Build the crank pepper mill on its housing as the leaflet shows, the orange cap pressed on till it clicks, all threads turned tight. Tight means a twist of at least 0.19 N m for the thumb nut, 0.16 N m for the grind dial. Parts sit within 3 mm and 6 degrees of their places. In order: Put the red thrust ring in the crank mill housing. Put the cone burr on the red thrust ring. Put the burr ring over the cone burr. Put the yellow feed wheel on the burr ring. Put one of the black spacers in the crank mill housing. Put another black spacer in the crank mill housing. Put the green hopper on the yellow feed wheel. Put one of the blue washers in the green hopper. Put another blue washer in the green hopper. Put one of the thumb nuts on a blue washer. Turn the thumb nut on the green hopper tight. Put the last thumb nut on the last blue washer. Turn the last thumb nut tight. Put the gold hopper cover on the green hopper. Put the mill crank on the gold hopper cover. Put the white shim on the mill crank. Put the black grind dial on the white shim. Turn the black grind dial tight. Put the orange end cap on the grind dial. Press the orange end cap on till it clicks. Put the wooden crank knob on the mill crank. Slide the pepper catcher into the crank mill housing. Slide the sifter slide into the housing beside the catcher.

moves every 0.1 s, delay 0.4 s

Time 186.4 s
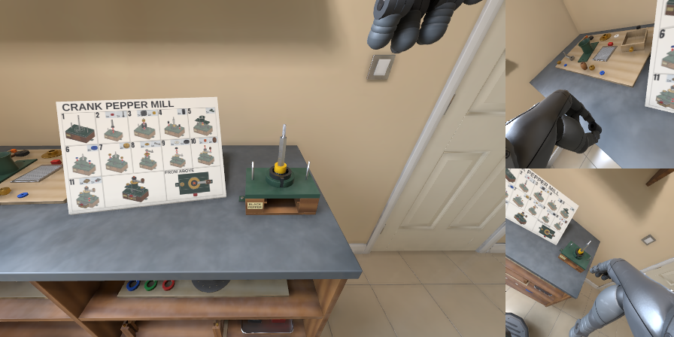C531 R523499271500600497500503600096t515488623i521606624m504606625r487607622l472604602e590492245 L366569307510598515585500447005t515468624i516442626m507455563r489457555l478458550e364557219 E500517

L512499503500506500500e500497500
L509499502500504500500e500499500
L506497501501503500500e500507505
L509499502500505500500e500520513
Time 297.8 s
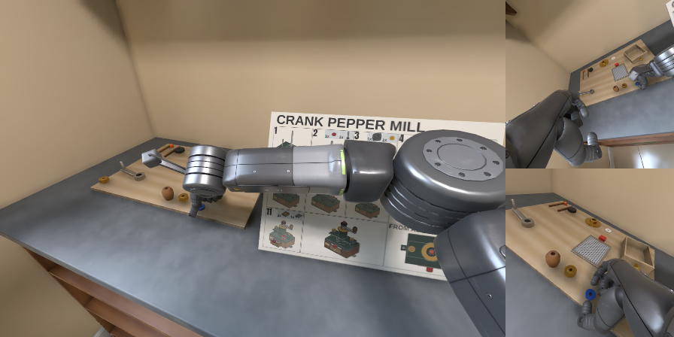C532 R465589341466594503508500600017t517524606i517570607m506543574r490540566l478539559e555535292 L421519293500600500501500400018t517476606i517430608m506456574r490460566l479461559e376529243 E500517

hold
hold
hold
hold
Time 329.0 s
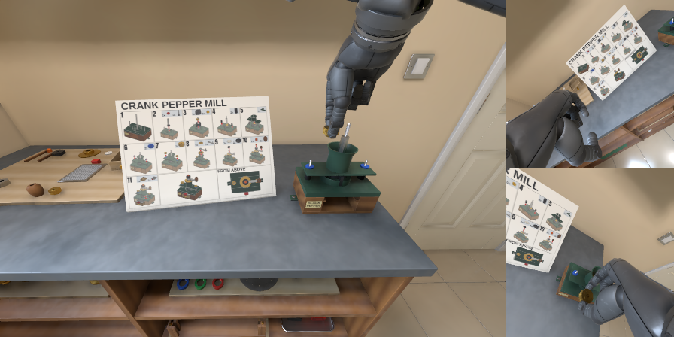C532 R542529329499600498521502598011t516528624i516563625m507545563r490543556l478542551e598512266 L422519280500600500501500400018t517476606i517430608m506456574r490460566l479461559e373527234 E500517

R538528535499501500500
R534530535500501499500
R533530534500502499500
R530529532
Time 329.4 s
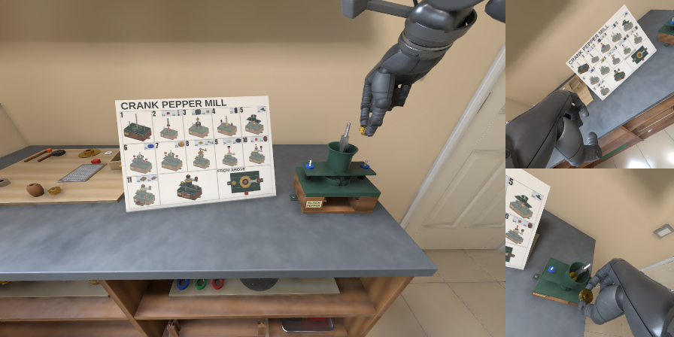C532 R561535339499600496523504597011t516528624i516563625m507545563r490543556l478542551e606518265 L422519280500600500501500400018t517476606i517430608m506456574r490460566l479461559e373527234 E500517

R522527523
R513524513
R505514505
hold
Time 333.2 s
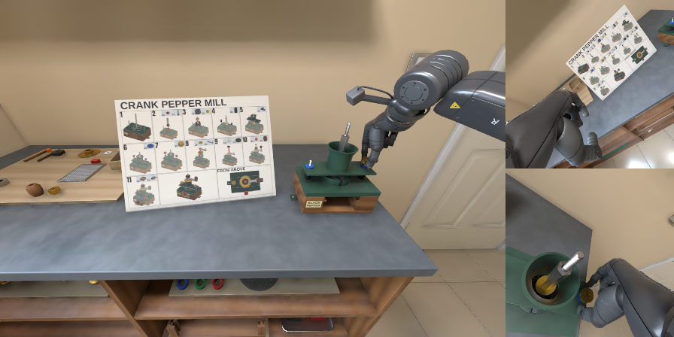C532 R578562356502600497525502597023t516520624i515573626m507543569r490542560l478540554e611532269 L422519280500600500501500400018t517476606i517430608m506456574r490460566l479461559e373527233 E500517

R517499477m500500501r500500501
R511499479i500491499
R494498485i500491499e504497493
R477499498i500498500
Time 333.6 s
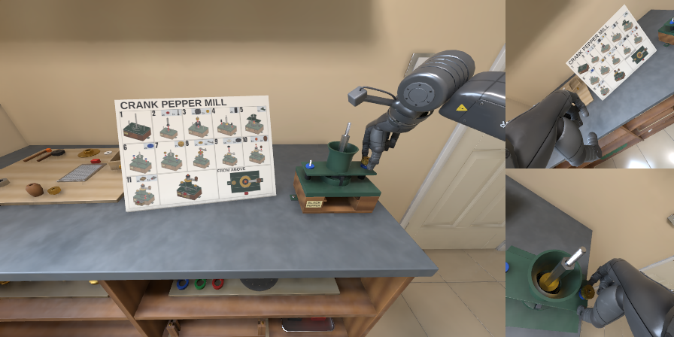C532 R577561353501600499525501597024t516520624i515576626m506543573r490540565l479539558e614533266 L422519280500600500501500400018t517476606i517430608m506456574r490460566l479461559e373527233 E500517

R469500509 L499500500
R471501517
R484502521499499500500i500509501
R507501513
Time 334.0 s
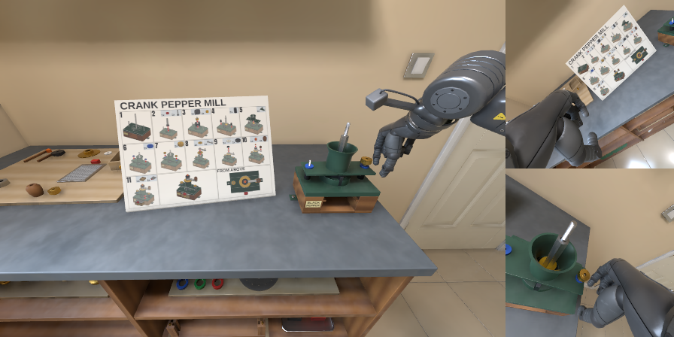C531 R578561346500600501526499597023t515520624i515572625m506543574r490540566l478539559e618533261 L422519280500600500501500400018t517476606i517430608m506456574r490460566l479461559e373527234 E500517

R523498501i499501500
R532498488
R530498481
R516499479i499490499
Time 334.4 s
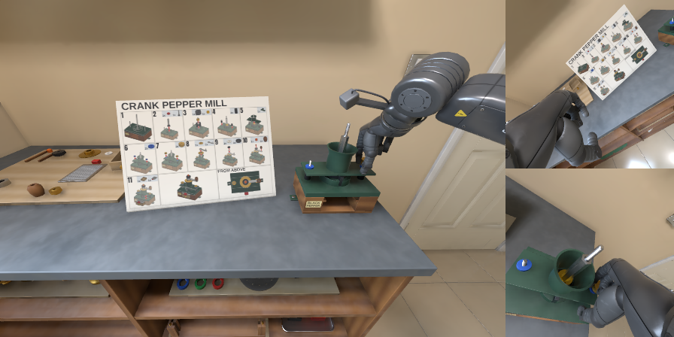C532 R571562352500600499525500597023t515520624i515573625m506543574r490540566l478539559e612532267 L422519280500600500501500400018t517476606i517430608m506456574r490460566l479461559e373527233 E500517

R495498484i500490499
R476499497i500497500
R468500509i501500500e482491517
R471500518i501503500e479492520
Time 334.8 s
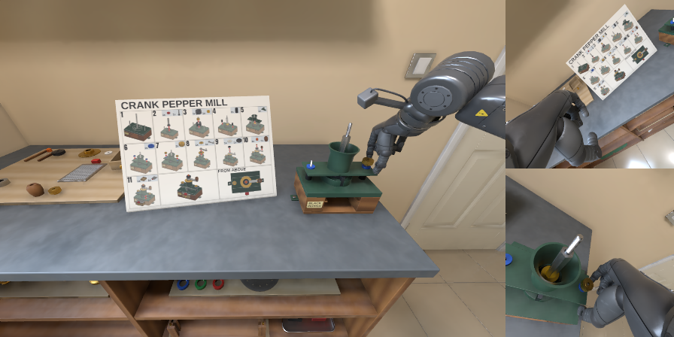C532 R580562349500600500525500597027t515520624i514580626m506543574r490540566l478539559e618534262 L422519280500600500501500400018t517476606i517430608m506456574r490460566l479461559e373527233 E500517

R484501521i500509501e483495516
R507501513e496500504
R524499500i499501500
R532498487
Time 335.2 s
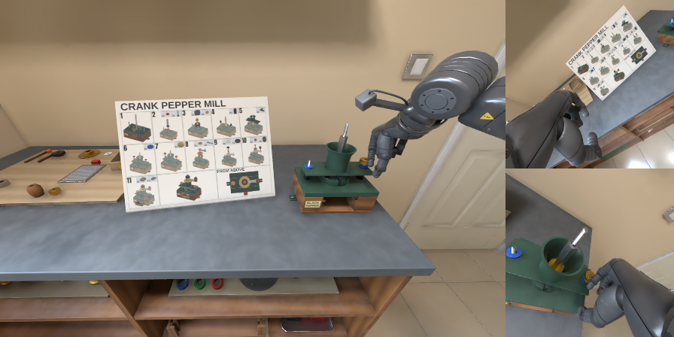C531 R574561348500600500525500597019t515520624i515565624m506543574r490540566l478539559e616533264 L422519280500600500501500400018t517476606i517430608m506456574r490460566l479461559e373527234 E500517

R530498480i499498500
R516499479i499490499
R495499484i500489499
R476499498i500497500
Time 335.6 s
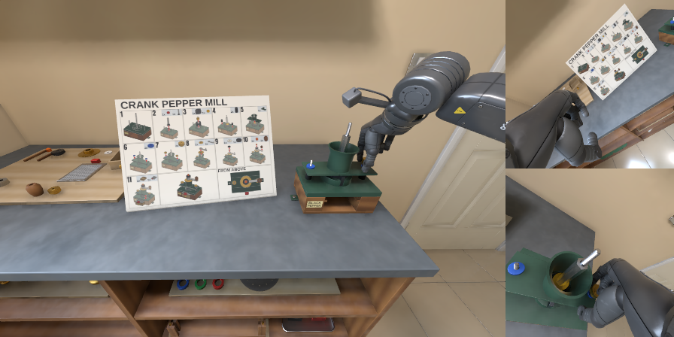C532 R574562352500600500525500597024t515520624i516575625m506543574r490540566l478539559e614532265 L422519280500600500501500400018t517476606i517430608m506456574r490460566l479461559e373527233 E500517

R468499509
R471499518i501503501
R484502521i500509501
R507501513i500506501
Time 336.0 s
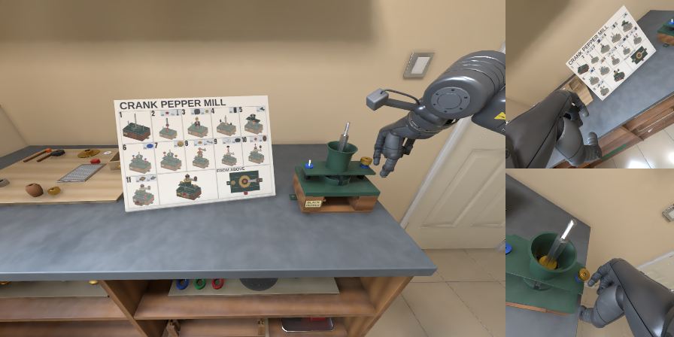C532 R578561346500600500525500597023t515520624i515572625m506543574r490540566l478539559e618533262 L422519280500600500501500400018t517476606i517430608m506456574r490460566l479461559e373527234 E500517

R523498500i499502500
R532497487i500499500
R529499480
R516499479i499489499
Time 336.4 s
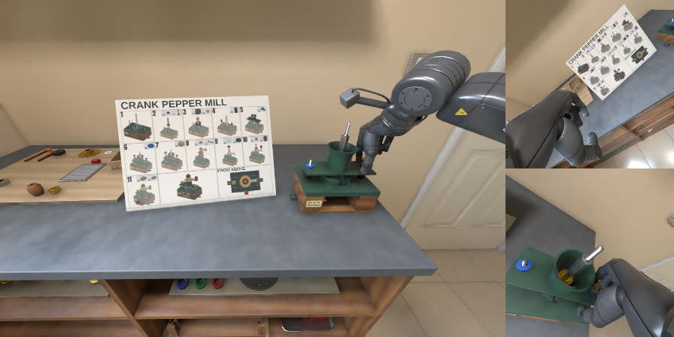C532 R570562351500600499525500597023t515520624i515572625m506543574r490540566l478539559e613532267 L422519280500600500501500400018t517476606i517430608m506456574r490460566l479461559e373527234 E500517

R495499484i500488499
R477499498i500497500e491492507
R468500509i500501500
R471499518
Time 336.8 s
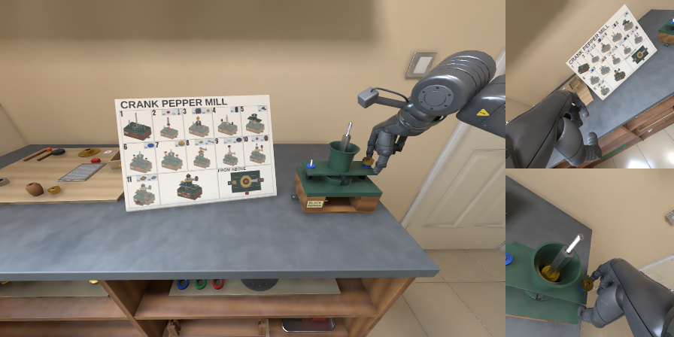C532 R580562349500600500525500597027t515520624i515582626m506543574r490540566l478539559e618534262 L422519279500600500501500400018t517476606i517430608m506456574r490460566l479461559e373527233 E500517

R484502520i500509501
R507501513i499506501
R523498500i500501500
R532497488
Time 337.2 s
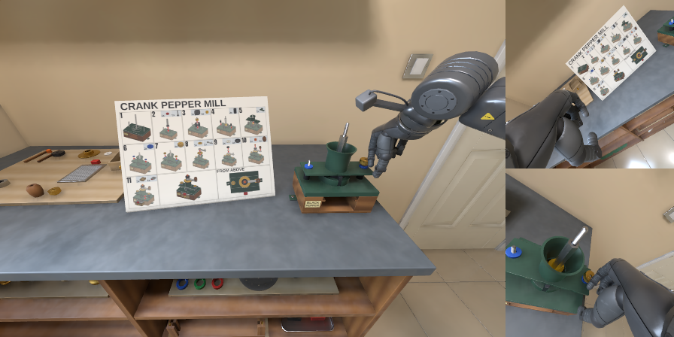C531 R574561348500600500525500597019t515520624i515565624m506543574r490540566l478539559e616532264 L422519280500600500501500400018t517476606i517430608m506456574r490460566l479461559e373527234 E500517

R530499480i499497500
R516499479i498490499
R497498483i500488499
R491499492i500497500
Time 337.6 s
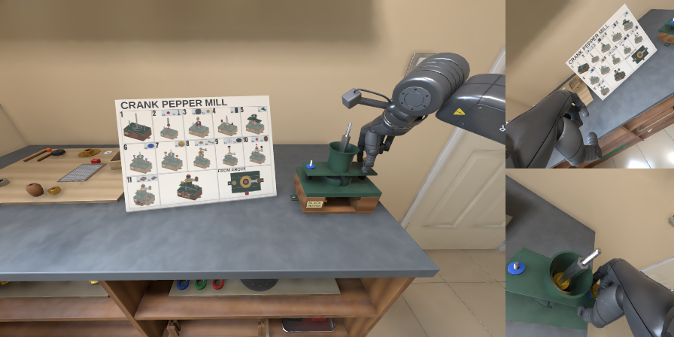C532 R574562352500600500525500597024t515520624i516576626m506543574r490540566l478539559e614532266 L422519280500600500501500400018t517476606i517430608m506456574r490460566l479461559e373527233 E500517

hold
Ri500501500
Ri500501500
hold
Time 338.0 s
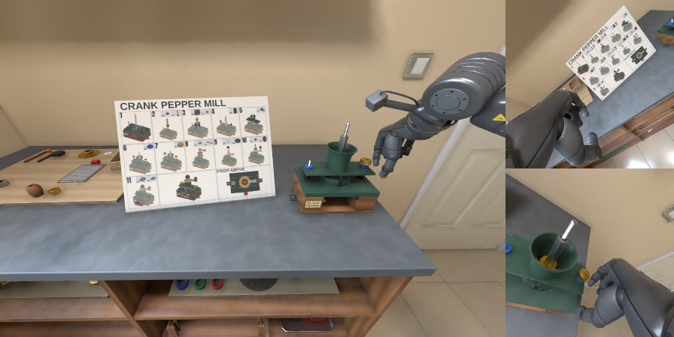C531 R579562346500600500525500597023t515520624i515572625m506543574r490540566l478539559e619534261 L422519280500600500501500400018t517476606i517430608m506456574r490460566l479461559e373527234 E500517

R492499502i500502500
R479498508
R472498515
R474499521i500508501
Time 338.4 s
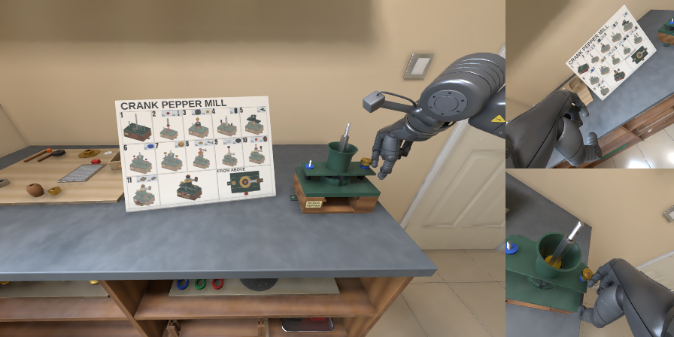C532 R579562346500600500525500597022t515520624i515572625m506543574r490540566l478539559e619534261 L422519280500600500501500400018t517476606i517430608m506456574r490460566l479461559e373527234 E500517

R493501519i500511502
R515500508i500504501
R529498494i500499500
R532498482e520504479
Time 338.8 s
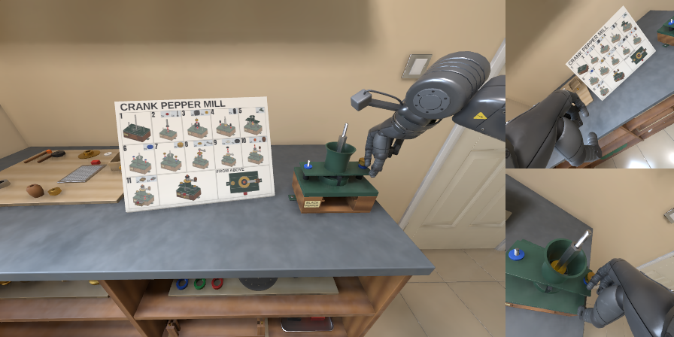C531 R571561350500600500525500597020t515520624i516567624m506543574r490540566l478539559e613532267 L422519280500600500501500400018t517476606i517430608m506456574r490460566l479461559e373528234 E500517

R523499479
R505498480i499488499
R485498491i500495499
R471499504i500499500
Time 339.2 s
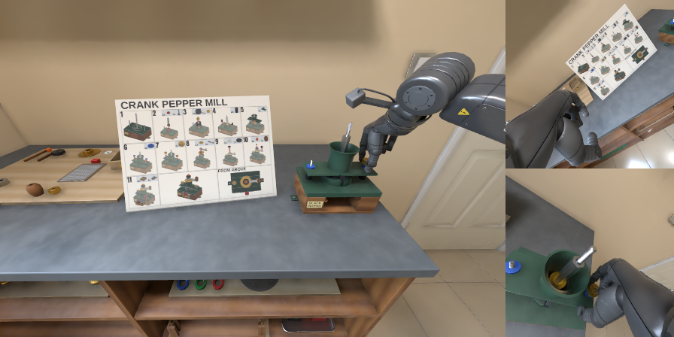C532 R575562352500600500525500597026t515520624i516579626m506543574r490540566l478539559e615533265 L422519280500600500501500400018t517476606i517430608m506456574r490460566l479461559e373527233 E500517

R470500514
R476501520i500507502
R496502517i500509502
R516500507i500503500
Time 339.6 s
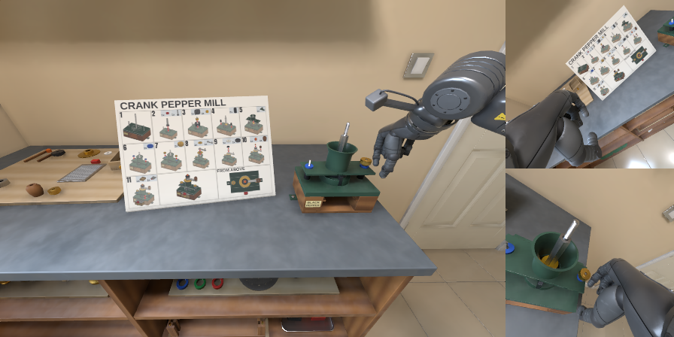C532 R578561346500600500525500597023t515520624i515572625m506543574r490540566l478539559e618533261 L422519280500600500501500400018t517476606i517430608m506456574r490460566l479461559e373527234 E500517

R529498494
R531498483i499499499
R524499479i498493499
R506498480i499488499
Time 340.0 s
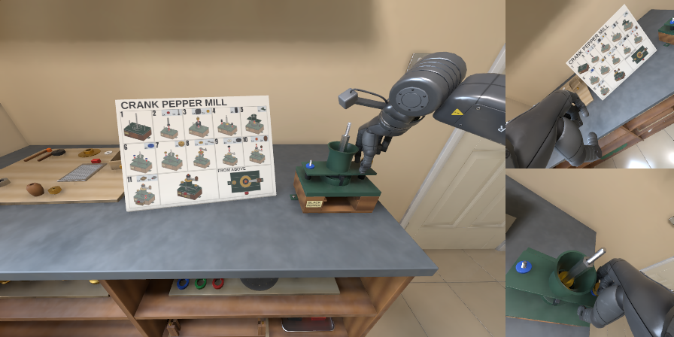C532 R571562352501600499525501597023t515520624i515574626m506543574r490540566l478539559e612532267 L422519280500600500501500400018t517476606i517430608m506456574r490460566l479461559e373527233 E500517

R485498491
R470499504i500499500e486492513
R470500514e480489518
R476501520i500507501e480493519
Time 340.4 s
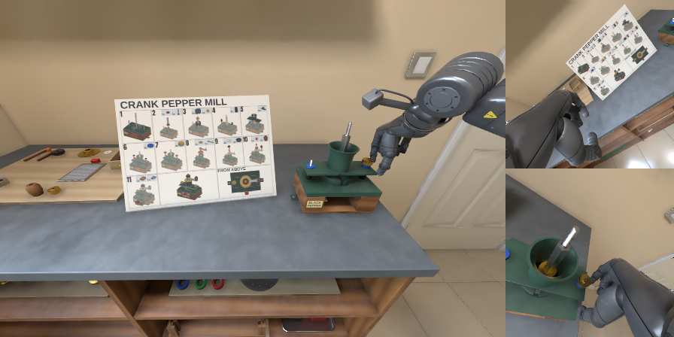C532 R581562348500600500525500597025t515520624i515577625m506543574r490540566l478539559e618534261 L422519279500600500501500400018t517476606i517430608m506456574r490460566l479461559e373527233 E500517

R496502517i500509502
R516500507i500503501
R529497494
R531498483i500498500
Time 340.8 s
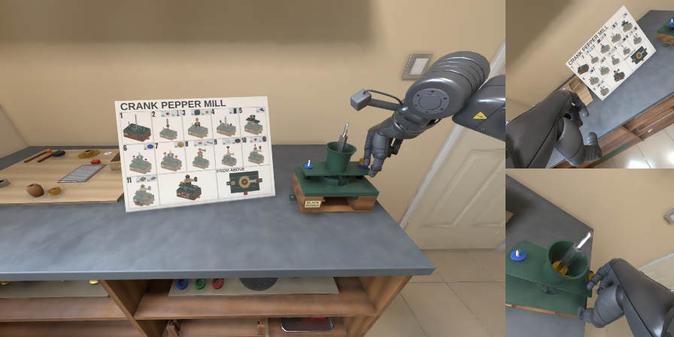C531 R572561349500600500525500597020t515520624i515567624m506543574r490540566l478539559e615532265 L422519280500600500501500400018t517476606i517430608m506456574r490460566l479461559e373527234 E500517

R524499479
R506499480i499488499
R485498491i500494499
R471500504i500499499
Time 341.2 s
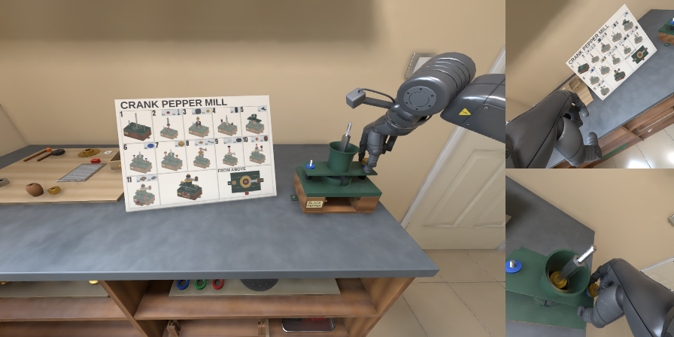C532 R577562351500600500525500597027t515520624i516582626m506543574r490540566l478539559e617533263 L422519280500600500501500400018t517476606i517430608m506456574r490460566l479461559e373527233 E500517

R469500514i500501500
R476501520
R495501517i500509502
R516500507i500503500
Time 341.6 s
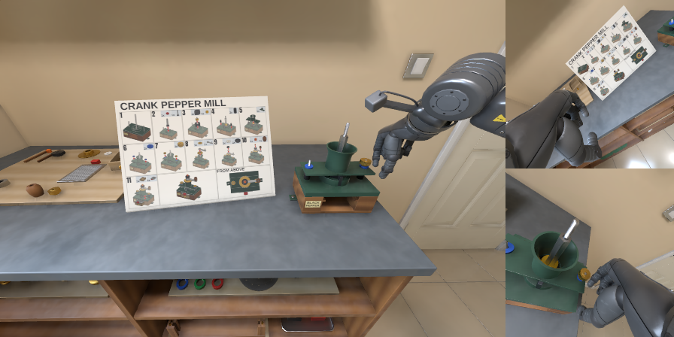C531 R578562346500600500525500597023t515520624i515572625m506543574r490540566l478539559e618534261 L422519280500600500501500400018t517476606i517430608m506456574r490460566l479461559e373527234 E500517

R528498493e514503486
R532498483i499499500e520504479
R525499479i498494500
R506499480i499487499
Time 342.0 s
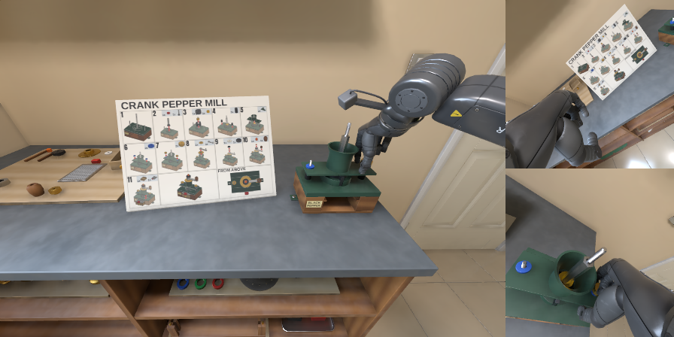C532 R571562352501600499525501597023t515520624i515573625m506543574r490540566l478539559e613532267 L422519280500600500501500400018t517476606i517430608m506456574r490460566l479461559e373527233 E500517

R485499491
R471499504i500499500
R470500514
R475500520i500506501
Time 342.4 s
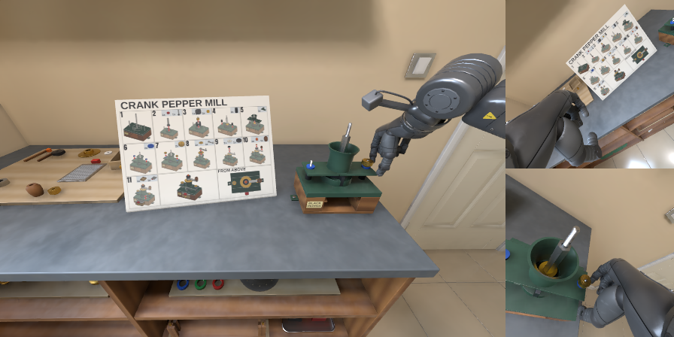C532 R581562347500600500525500597024t515520624i515575626m506543574r490540566l478539559e619534260 L422519280500600500501500400018t517476606i517430608m506456574r490460566l479461559e373527233 E500517

R495502518i500509501
R516500507
R529498494i500501500
R532497483i500499500
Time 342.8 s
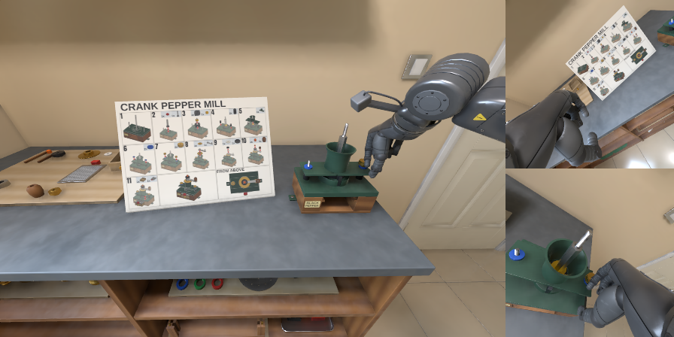C531 R571562350500600500525500597020t515520624i515568625m506543574r490540566l478539559e613532267 L422519280500600500501500400018t517476606i517430608m506456574r490460566l479461559e373528234 E500517

R528499481
R519500485i498487499
Ri499491499
Ri499498500
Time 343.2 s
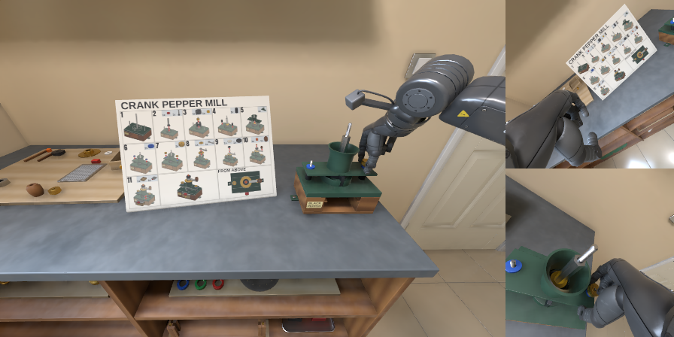C532 R576562351500600500524500597027t515520624i518581626m506543574r490540566l478539559e617534263 L422519280500600500501500400018t517476606i517430608m506456574r490460566l479461559e373527233 E500517

Ri500501500
hold
hold
R500498498
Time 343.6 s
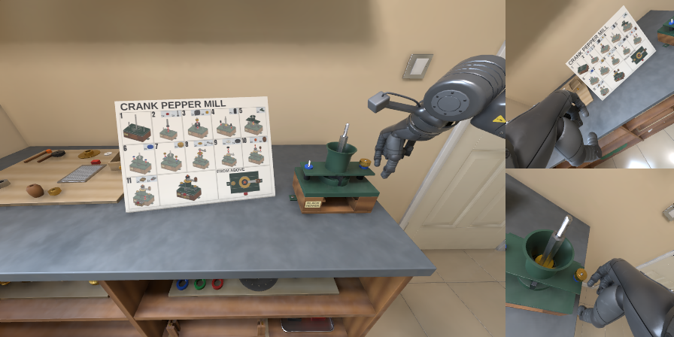C531 R582562348500600500525500597023t515520624i515572625m506543574r490540566l478539559e619535261 L422519280500600500501500400018t517476606i517430608m506456574r490460566l479461559e372527234 E500517

hold
R499498499
hold
hold
